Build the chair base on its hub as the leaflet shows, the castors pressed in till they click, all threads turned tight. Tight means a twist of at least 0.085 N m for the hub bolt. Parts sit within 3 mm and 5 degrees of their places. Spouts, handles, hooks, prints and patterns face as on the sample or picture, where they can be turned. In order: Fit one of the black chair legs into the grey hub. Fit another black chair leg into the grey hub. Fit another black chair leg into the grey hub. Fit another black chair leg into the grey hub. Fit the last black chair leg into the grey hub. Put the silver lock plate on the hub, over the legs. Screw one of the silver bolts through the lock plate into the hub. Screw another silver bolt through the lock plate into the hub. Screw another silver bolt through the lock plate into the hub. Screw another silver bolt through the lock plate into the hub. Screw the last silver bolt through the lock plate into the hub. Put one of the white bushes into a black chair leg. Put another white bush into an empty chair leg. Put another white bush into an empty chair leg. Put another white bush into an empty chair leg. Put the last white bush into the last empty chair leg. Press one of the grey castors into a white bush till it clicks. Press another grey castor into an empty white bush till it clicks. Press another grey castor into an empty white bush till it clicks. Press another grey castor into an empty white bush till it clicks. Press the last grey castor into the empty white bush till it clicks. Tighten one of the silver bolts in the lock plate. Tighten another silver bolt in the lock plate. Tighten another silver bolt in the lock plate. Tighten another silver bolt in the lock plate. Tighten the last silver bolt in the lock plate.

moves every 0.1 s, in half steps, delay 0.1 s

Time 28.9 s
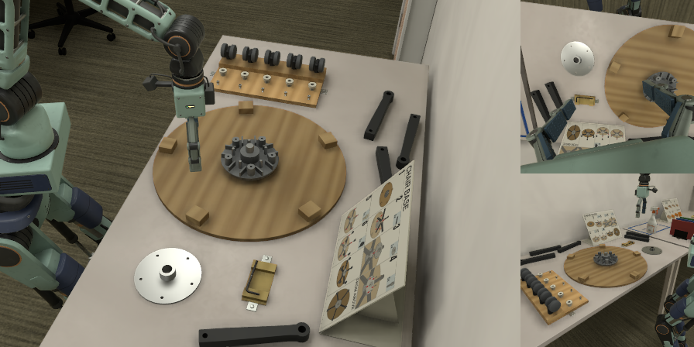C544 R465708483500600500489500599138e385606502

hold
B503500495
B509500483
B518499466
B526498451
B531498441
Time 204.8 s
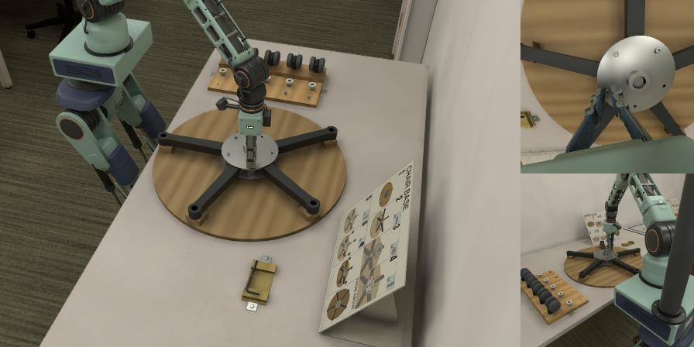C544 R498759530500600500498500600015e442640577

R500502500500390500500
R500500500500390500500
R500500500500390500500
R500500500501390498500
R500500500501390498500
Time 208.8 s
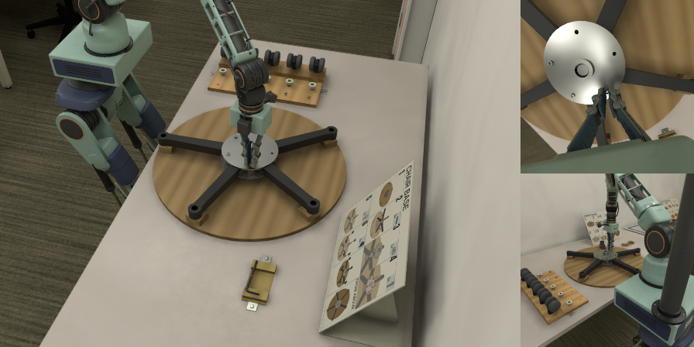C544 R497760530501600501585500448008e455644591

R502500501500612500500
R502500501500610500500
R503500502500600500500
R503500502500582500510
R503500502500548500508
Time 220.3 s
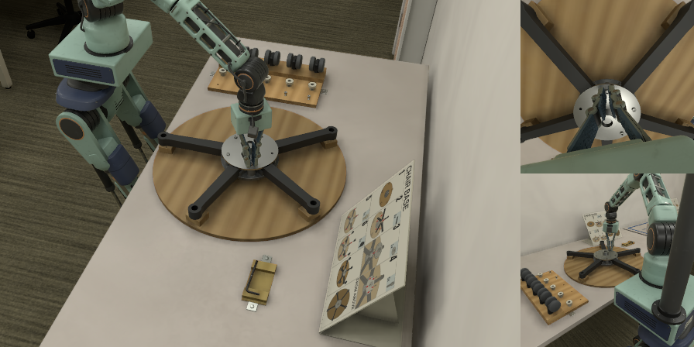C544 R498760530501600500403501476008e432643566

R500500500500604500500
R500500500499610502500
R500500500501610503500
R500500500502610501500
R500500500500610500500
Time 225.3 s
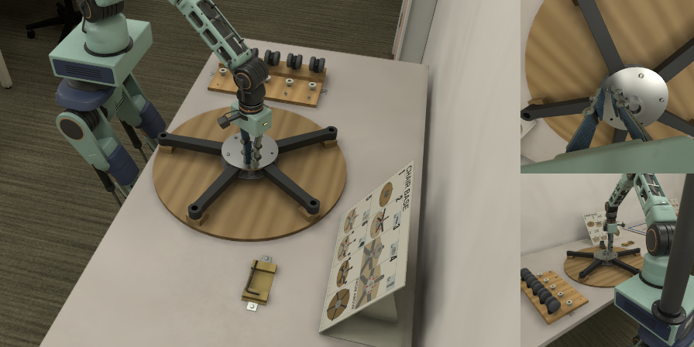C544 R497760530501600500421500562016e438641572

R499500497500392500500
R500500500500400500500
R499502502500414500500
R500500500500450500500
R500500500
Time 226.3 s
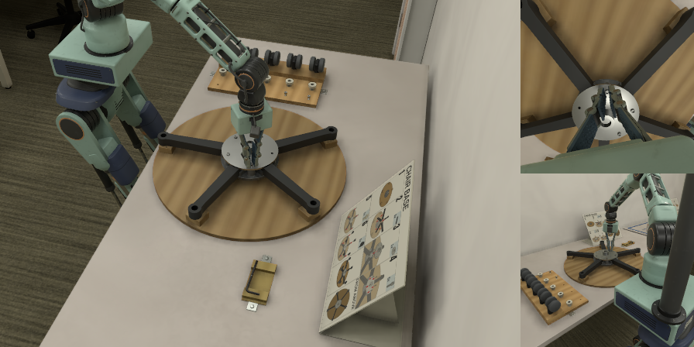C544 R498760530500600500407500464009e432643565

hold
hold
hold
hold
R500500500500536500500
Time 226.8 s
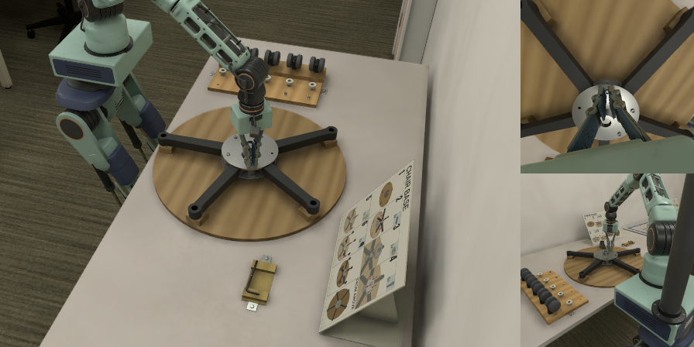C544 R498760530500600500407500464008e432643565

R500500500500572500500
R500500500500594500500
R500500500500604500500
R502500501500610500500
R502500501500610500500
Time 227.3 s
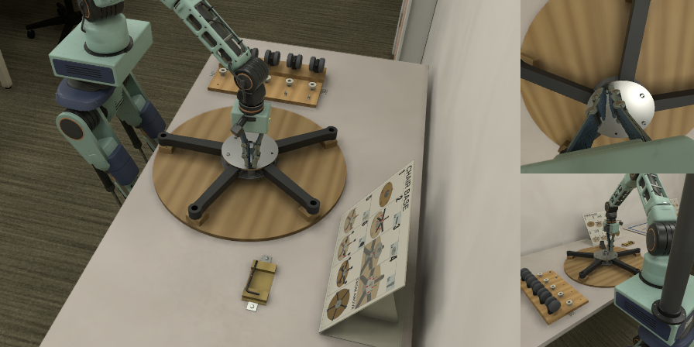C544 R498760530501600500404500529008e436642569

R502500501500608500500
R502500501499610502500
R502500501499612502500
R502500501500610500500
R502500501500610500500
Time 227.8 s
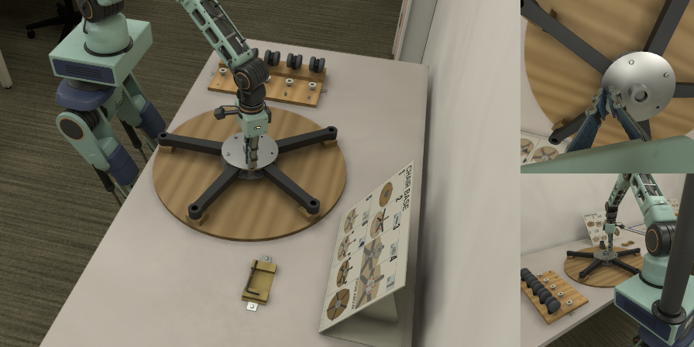C544 R498760530500600500478500597008e442641576

R502500501500612500500
R502500501500610500500
R502500501502610501500
R502500501502610501500
R502500501500608500500
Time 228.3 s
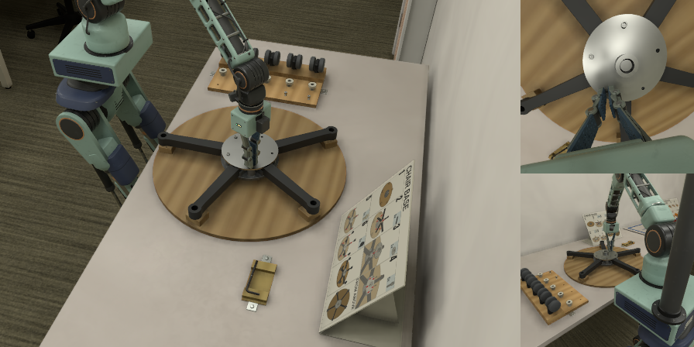C544 R498760530501600500573499568008e448641583

R502500501500610500500
R502500501499610502500
R502500501499610502500
R502500501500610500500
R502500501500610500500
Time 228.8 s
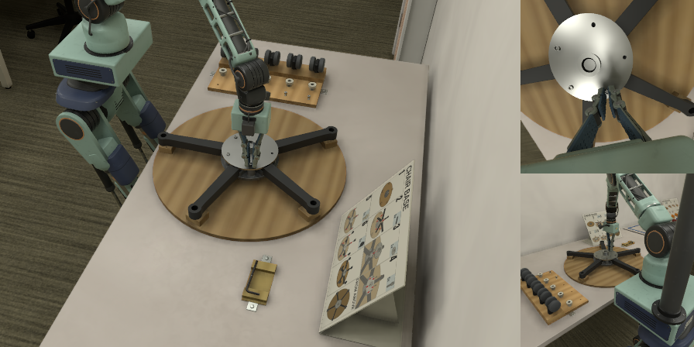C544 R498760530500600500596500471008e454644590

R502500501500610500500
R502500501500612500500
R500500500500490500500
hold
hold
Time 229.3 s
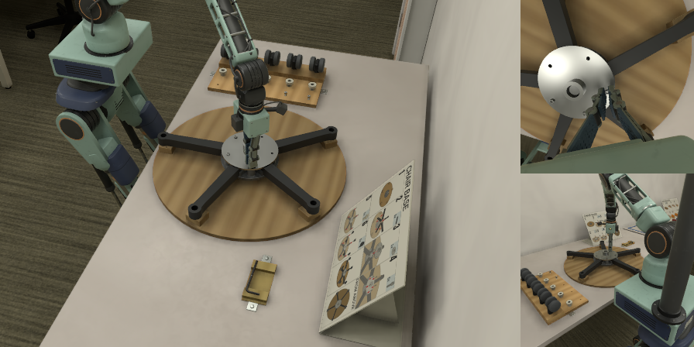C544 R498760530501600500555500416008e458646594

hold
hold
R500500500500506500500
R500500500500512500500
R500500500500516500500
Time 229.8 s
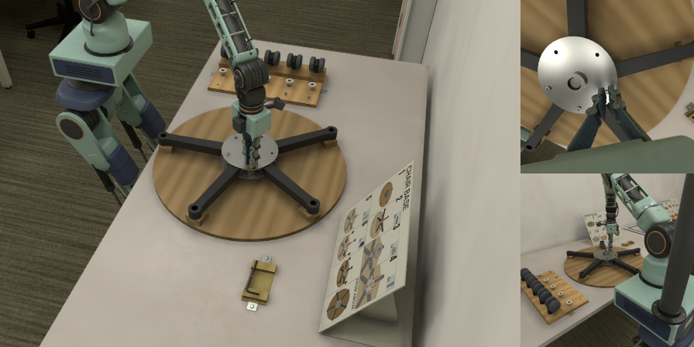C544 R498760530501600500563500422008e457645593

R500500500500518500500
R500500500500518500500
R500500500500516500500
hold
hold
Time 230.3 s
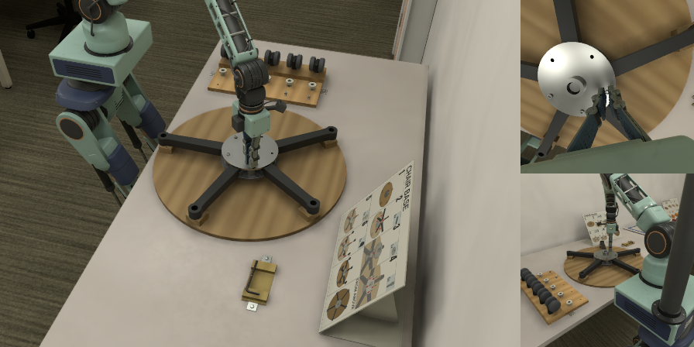C544 R498760530501600500552500414008e458646594

R498500499500508500500
R498500499500512500500
R500500500500514500500
R500500500500514500500
R500500500500514500500
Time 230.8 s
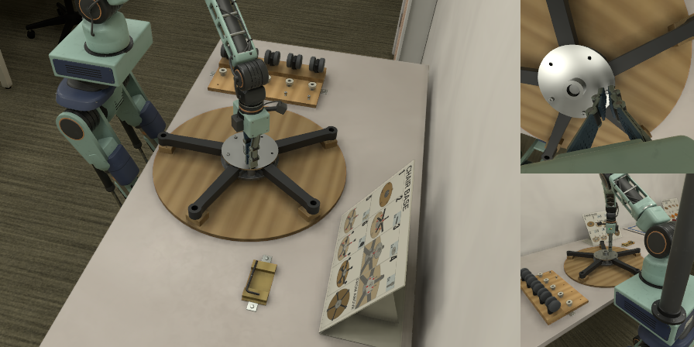C544 R498760530501600500545500411008e458646595

R500500500500514500500
hold
hold
R498500499500504500512
hold
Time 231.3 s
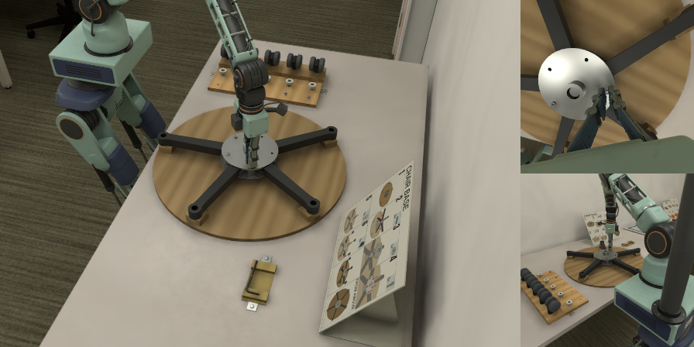C544 R498760530501600500538500408008e458646595

hold
hold
R502498501500500500506
R502486501
R502474504500496500500
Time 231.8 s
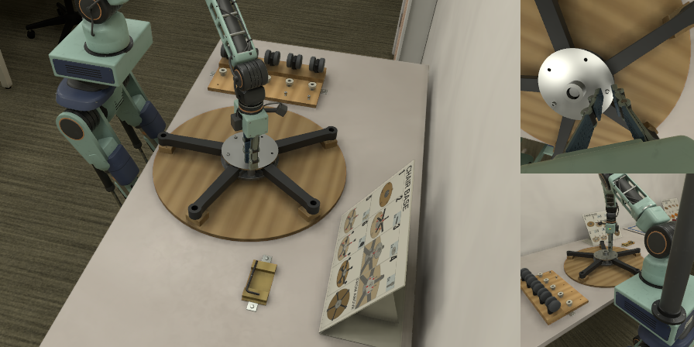C544 R498760530501600500537500407026e458646595

R510462522500482500500
R522456544500466500500
R536462567500452500500
R540478579499442502500
R546488585501436503500
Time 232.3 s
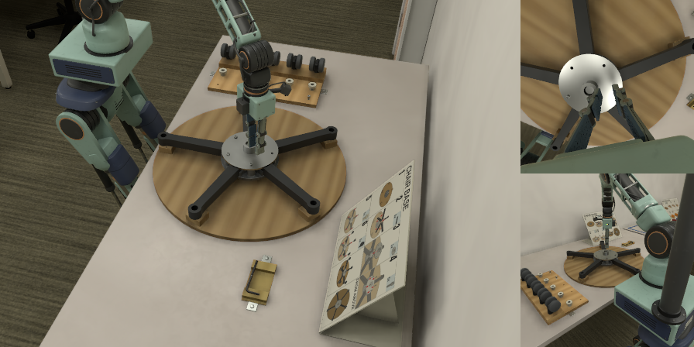C544 R502751538501600500558499418026e456639601

R545494587502434501500
R544498584500434500500
R543500586500436500500
R545500587502436501500
R544500584502436501500
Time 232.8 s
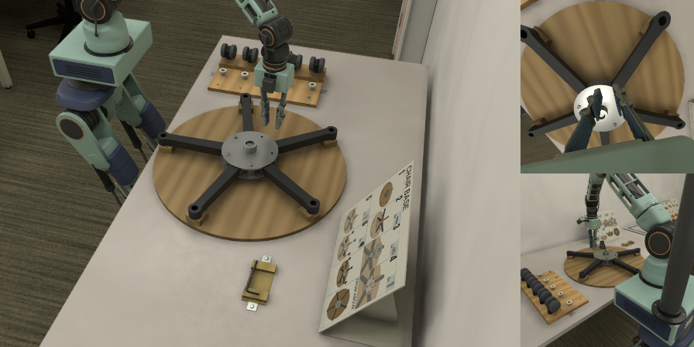C544 R514749562500600500594500467026e456635611

R544500584501436498500
R546500585501436498500
R546500585500436500500
R544500584500436500500
R541500585500436500500
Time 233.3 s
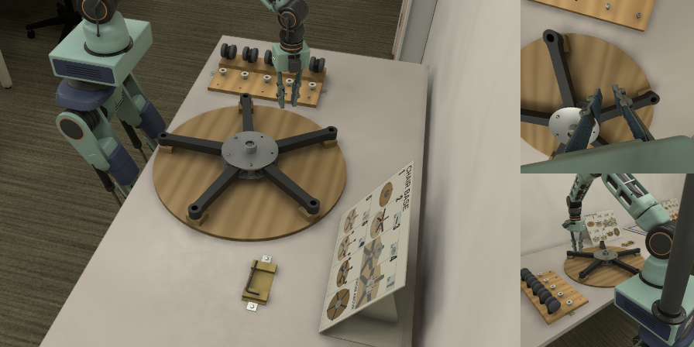C544 R527749586500600500596500528026e457636618

R543500586501436498500
R546504585501438498500
R546512585500436500500
R544526584500436500500
R541540582502438501500
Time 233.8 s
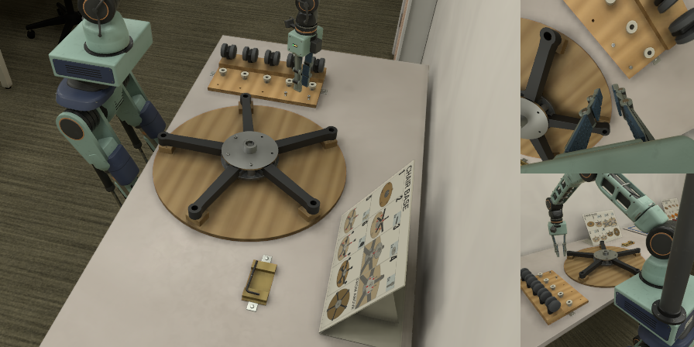C544 R539750609500600499562500578026e461640624

R534558566501450498500
R524570545501466498500
R511560524501484498500
R505540508501494498500
R502520501
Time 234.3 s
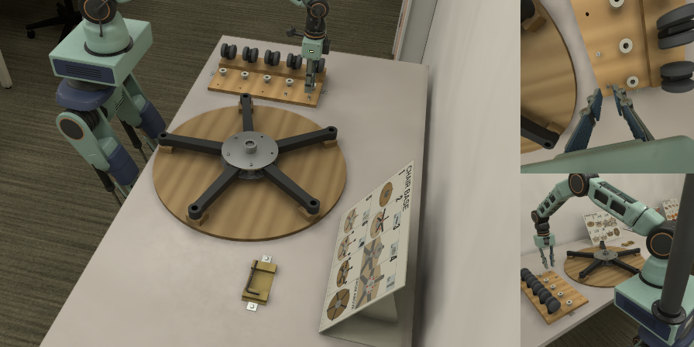C544 R546765625500600500527500596026e469653628

hold
R500502500
hold
hold
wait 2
R500512500500500500492
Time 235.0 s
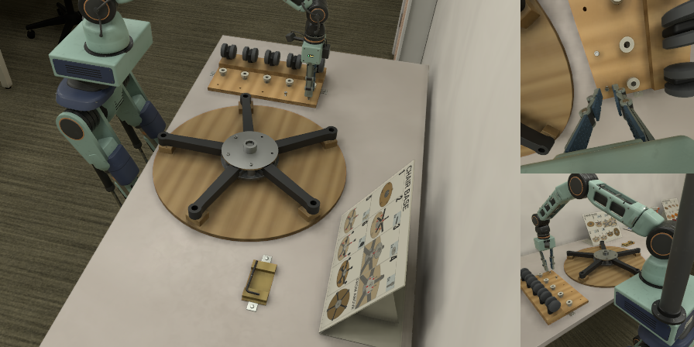C544 R546768625501600500526500597026e469655628

R500524500
R500524500
R501516498
hold
R500504500
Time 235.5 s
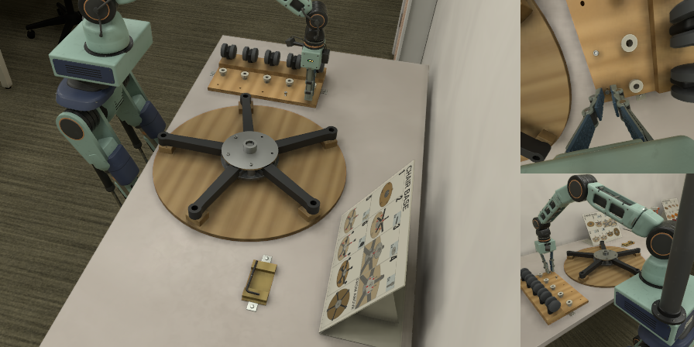C544 R546772625501600500526500597018e471657628

R499500502500500500482
hold
R500500500
hold
hold
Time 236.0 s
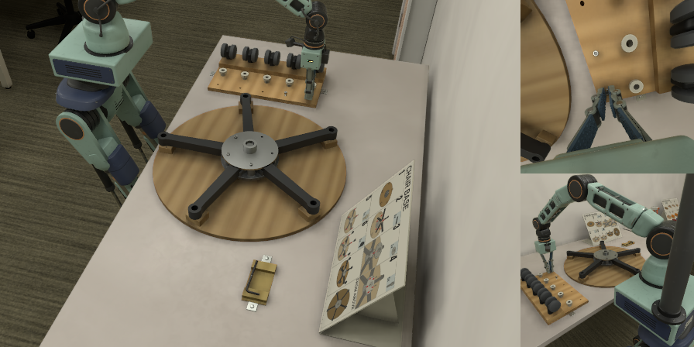C544 R546772625501600500526500597009e471657628

hold
hold
hold
R500488500
R500472500
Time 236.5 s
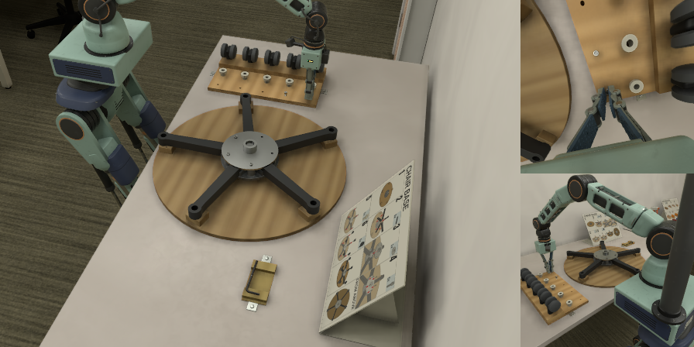C544 R546772625501600500526500597008e471657627

R499450494500496500500
R494436487500490500500
R486426465501474503500
R477426443501456503500
R469444424502442501500
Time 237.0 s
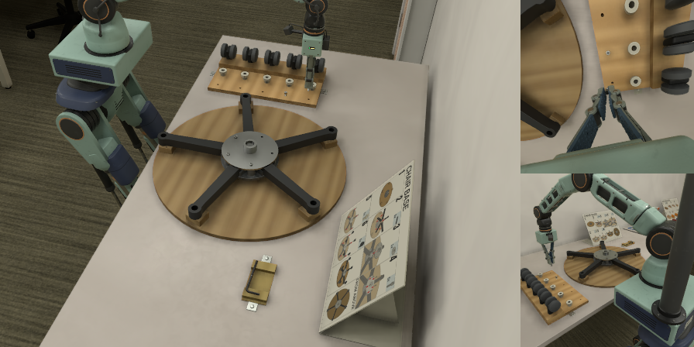C544 R544756620500600500511500599008e466649625

R466466418500438500500
R466482415499436502500
R465492417499434502500e479482451
R466498418500434500500e479486451
R466500418500434500500
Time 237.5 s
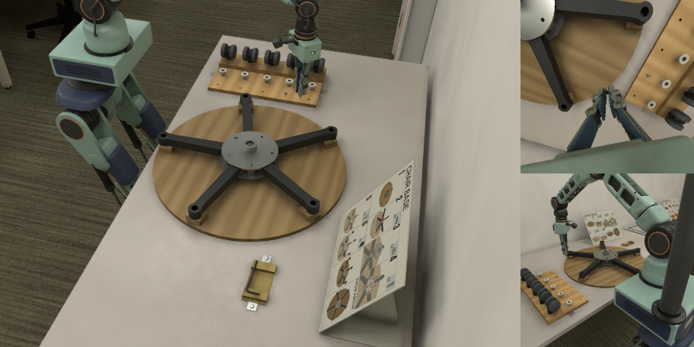C544 R535749597500600500453500589008e459639611

R466500418499436502500
R465500417499436502500
R466500418500436500500
R466500418500434500500
R466500418500434500500
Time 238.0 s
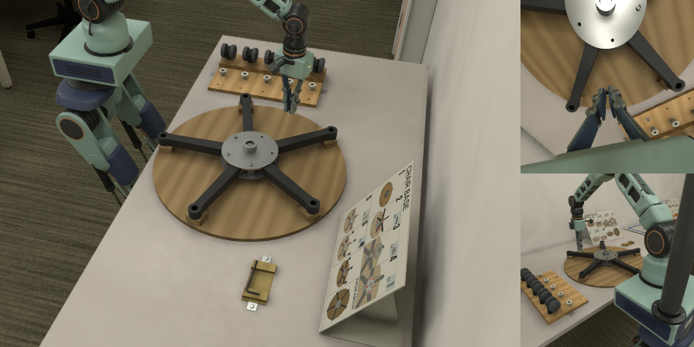C544 R526749574500600500411500546008e452637596

R465502417500436500500
R465504417500436500500
R467506421500436500500
R468510423500438500500
R471514430500446500500
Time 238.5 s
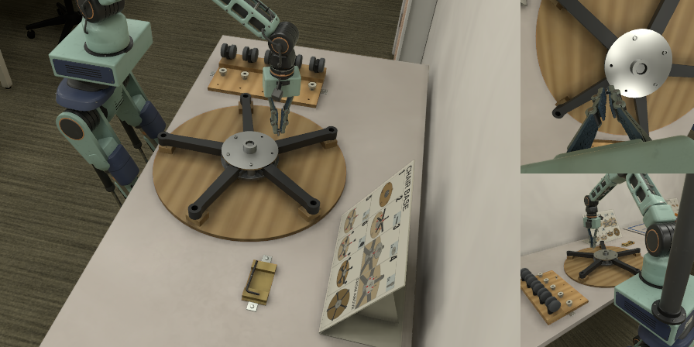C544 R517750552500600500401500486008e444639581

R480520450500460500500
R487522468500474500500
R495516485498486499500
hold
hold
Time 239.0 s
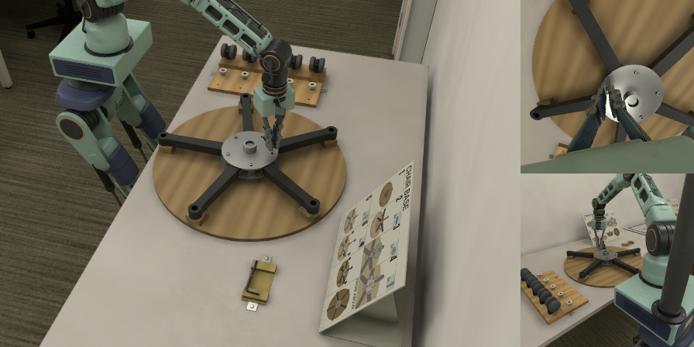C544 R513755542501600500409500459008e441644573

hold
hold
R500500500
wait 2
R500504500
R500508500502500501500
R502510501
R502512501
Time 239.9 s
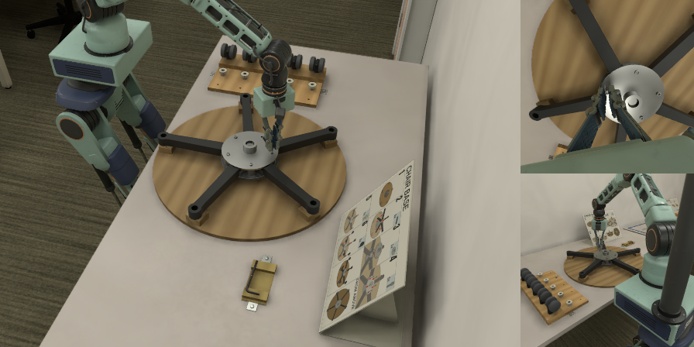C544 R513756542500600500409500460008e441644572

R499512502
R500512500
R500510500
R500510500
R500510500
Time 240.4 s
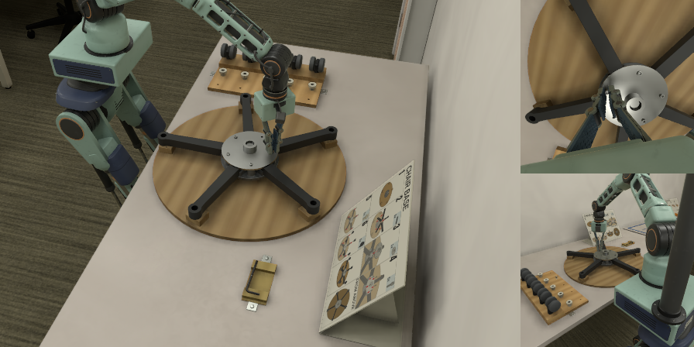C544 R513759542500600500409500460008e442646572

R500512500
R500500500
hold
hold
hold
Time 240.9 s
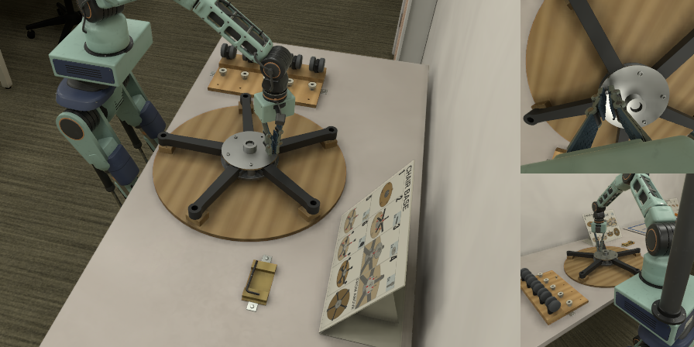C544 R513760542500600500409500460008e442646572

hold
hold
R500500500500534500500
R500500500500572500500
R500500500499594502500
R500500500499604502500
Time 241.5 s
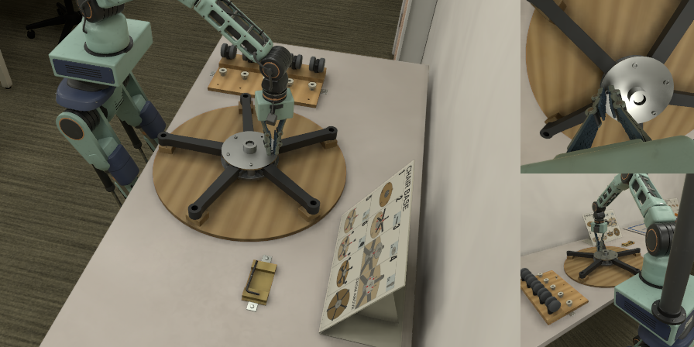C544 R513760542500600500400500494008e443646573

R500500500499610502500
R500500500499610502500
R500500500499608502500
R500500500499610502500
R500500500499610502500
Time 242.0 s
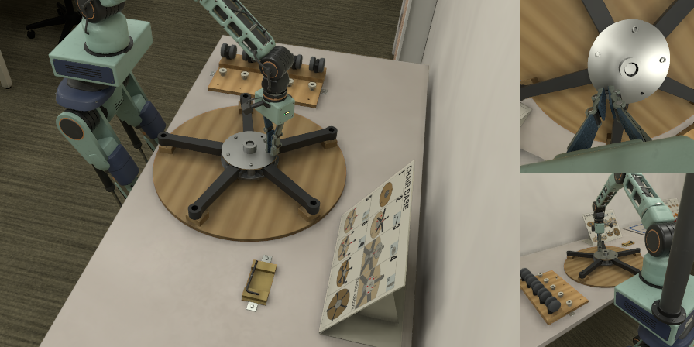C544 R513760542500600500443500582008e448644580

R500500500499610502500
R500500500499610502500
R500500500497610501500
R500500500497610501500
R500500500498612499500
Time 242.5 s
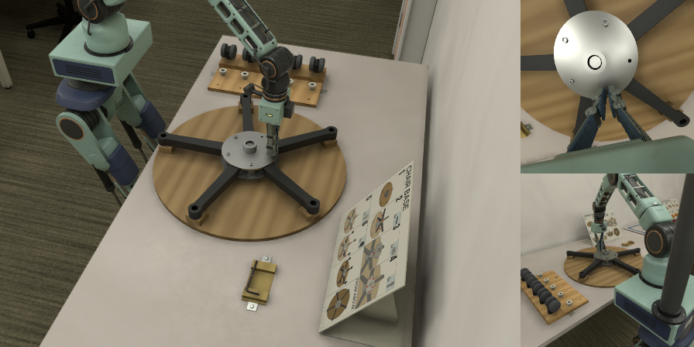C544 R513760542500600500543500590008e453644587

R500500500498610499500
R500500500499610502500
R500500500499610502500
R500500500498610499500
R502500501498610499500
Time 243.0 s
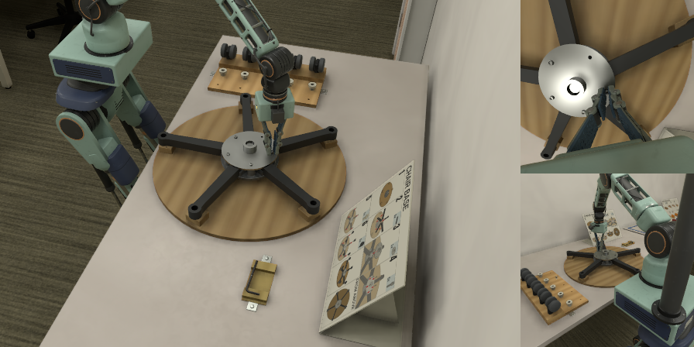C544 R513760542500600500600500508008e458646594

R502500501499610502500
R502500501499610502500
R502500501497612501500
R502500501498610499500
R502500501500608500500e519518526
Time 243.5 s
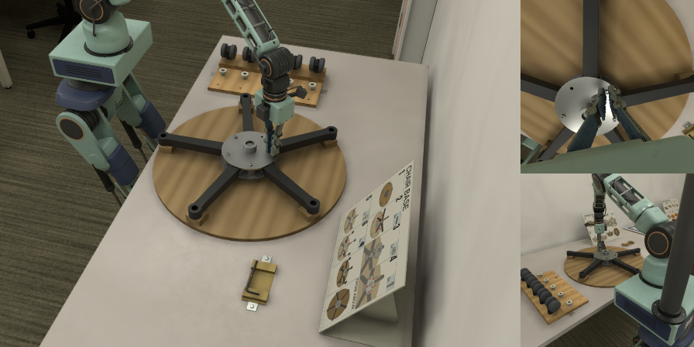C544 R513760542500600500557500418008e462649601

R502500501500600500500
R502500501500584500510
R502500501500550500508
hold
hold
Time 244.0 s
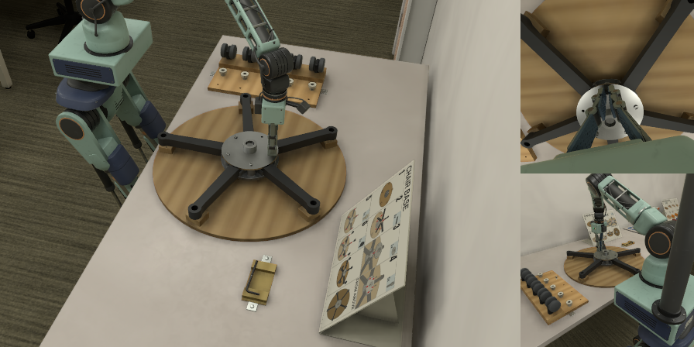C544 R513760542500600500489500401008e466653606

hold
hold
hold
hold
R498500499500494500500
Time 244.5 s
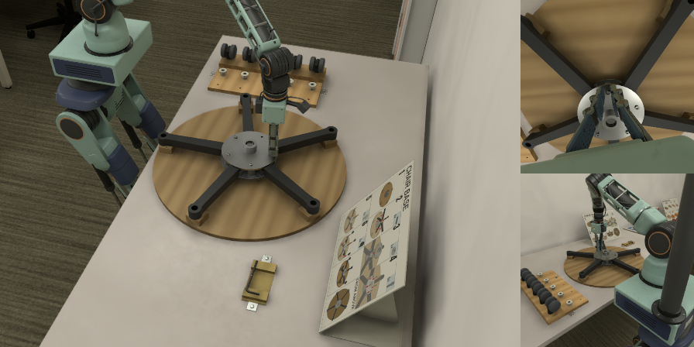C544 R513760542500600500490500401016e466653606

R498500499500464500500
R498500499500430500500
R498498499500408500500
R500498500500394500500
R500498500500390500500
